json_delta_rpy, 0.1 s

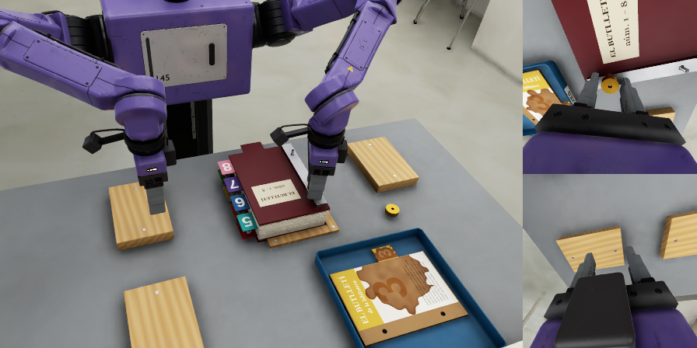R 470 -142 106, 0 0 -100, 100 0 0, 58. L 511 178 84, 0 0 -100, -92 39 0, 40. Base. Camera 1090 -183 726, -68 28 -68, 33 94 6

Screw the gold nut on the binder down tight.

{"left": {"rotation": {"roll": 0.0, "pitch": 0.0, "yaw": -1.5}, "grip": 0.00}}
